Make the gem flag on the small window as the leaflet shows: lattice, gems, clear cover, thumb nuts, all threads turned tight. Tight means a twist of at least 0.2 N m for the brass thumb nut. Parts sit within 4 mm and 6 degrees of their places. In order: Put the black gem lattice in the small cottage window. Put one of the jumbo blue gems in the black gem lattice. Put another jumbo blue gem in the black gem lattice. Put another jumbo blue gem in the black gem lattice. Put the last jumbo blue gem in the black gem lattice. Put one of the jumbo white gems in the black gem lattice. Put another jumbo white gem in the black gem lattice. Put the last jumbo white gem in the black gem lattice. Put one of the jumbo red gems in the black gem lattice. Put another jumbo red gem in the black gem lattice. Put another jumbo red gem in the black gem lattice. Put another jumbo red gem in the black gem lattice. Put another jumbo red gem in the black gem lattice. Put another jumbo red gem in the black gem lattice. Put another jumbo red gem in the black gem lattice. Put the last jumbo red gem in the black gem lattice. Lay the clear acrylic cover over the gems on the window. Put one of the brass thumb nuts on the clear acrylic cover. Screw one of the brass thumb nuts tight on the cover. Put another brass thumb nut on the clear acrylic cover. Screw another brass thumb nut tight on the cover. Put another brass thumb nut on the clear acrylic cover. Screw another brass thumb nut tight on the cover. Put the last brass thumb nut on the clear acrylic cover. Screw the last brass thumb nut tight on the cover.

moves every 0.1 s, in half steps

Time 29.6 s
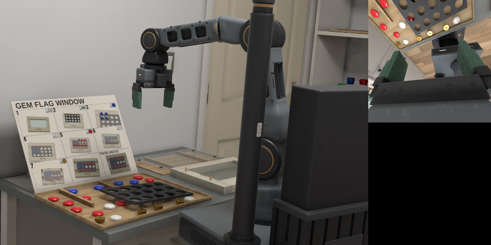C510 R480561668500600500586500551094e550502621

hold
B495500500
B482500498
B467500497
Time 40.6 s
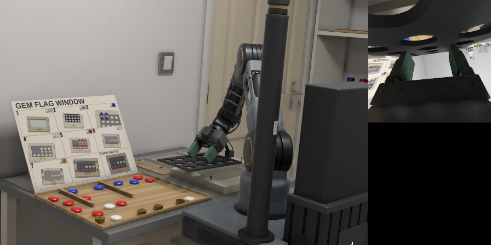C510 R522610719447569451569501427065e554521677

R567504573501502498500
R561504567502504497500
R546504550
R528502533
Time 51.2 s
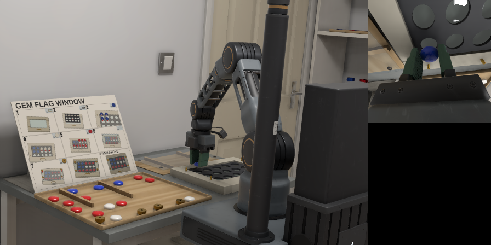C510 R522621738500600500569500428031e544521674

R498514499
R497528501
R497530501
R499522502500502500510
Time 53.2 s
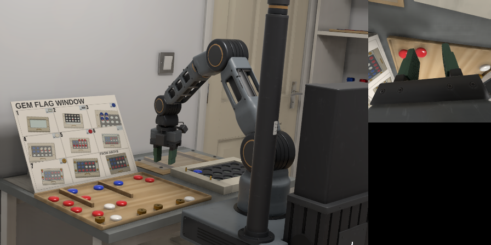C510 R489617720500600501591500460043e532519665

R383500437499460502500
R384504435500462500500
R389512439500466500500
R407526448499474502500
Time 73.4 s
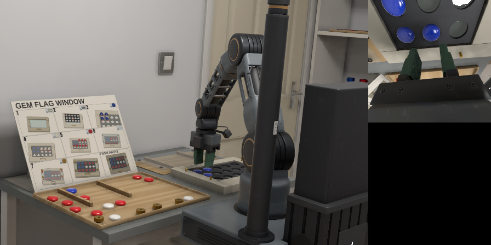C510 R524617726500600500574500432036e547514665

R403486450500504500477
R393498444
R392500443500504500500
R390500441500504500500
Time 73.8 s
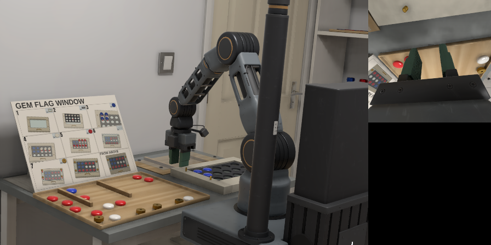C510 R501616714500600500572500430030e539513660

R390500441499504502500
R390500441499504502500
R389502443499504502500
R387502442500504500500
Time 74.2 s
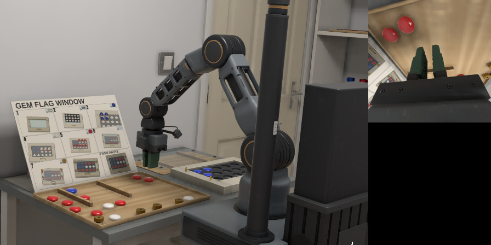C510 R477616702500600500570500428013e529516656

R387500442500504500500
R389500443499504502500
R389502443499504502500
R391502444499504502500
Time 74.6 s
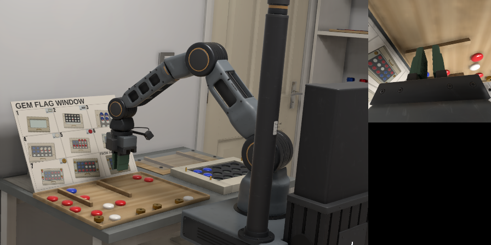C510 R454616690501600500567500426013e517522653

R389502443500504500500
R393506444500504500500
R400514448
R418528457499502502500
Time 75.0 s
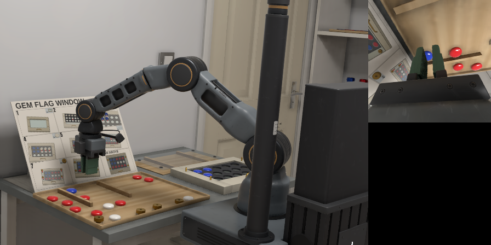C510 R431618678501600500566499425013e504532649

R436538467
R453538476
R471530486
R487516494
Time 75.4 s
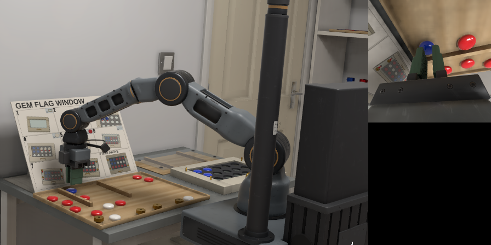C510 R423625674501600500565499424013e496543648

hold
hold
hold
R495510504500500500493
R489520505
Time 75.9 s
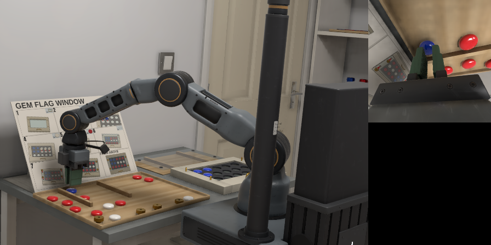C510 R422626674500600500565499424013e496544648

R491524503
R497520501
R506510494
R511504491
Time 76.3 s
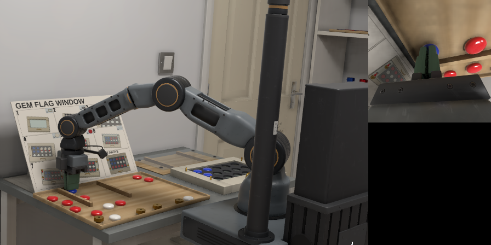C510 R421630674500600500565500424003e494546648

R510504492
hold
R503504499500500500500
hold
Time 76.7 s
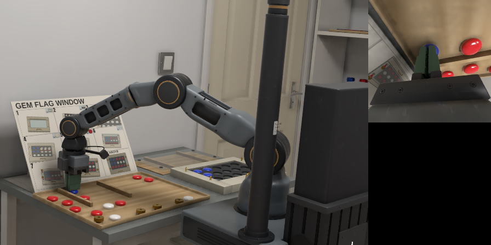C510 R422630673500600500565500424002e495545648

hold
R503492499
R503480499500496500535
R500476500500488500500
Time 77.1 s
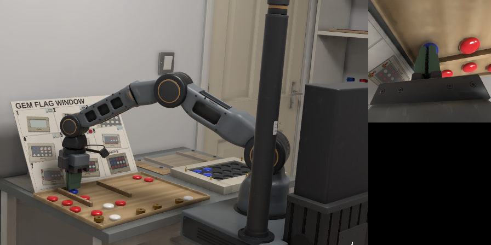C510 R422628673500600500566500425003e496544647

R500482500500484500500
R500490500
R500496500
hold
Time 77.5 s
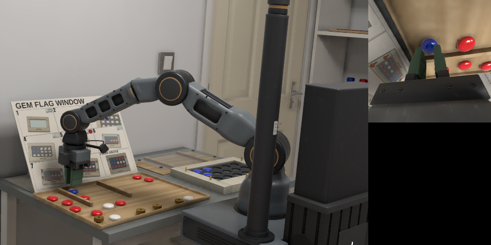C510 R422625673500600500571500430022e496543647

hold
hold
hold
R500514500500498500500
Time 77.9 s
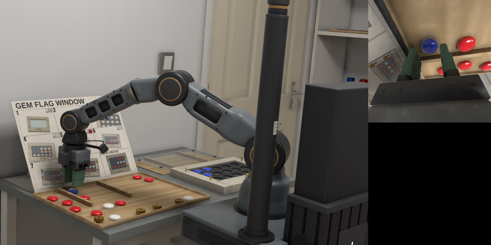C510 R422625673500600500571500430037e496543647

R500526500
R500530500
R500524500
R500516500
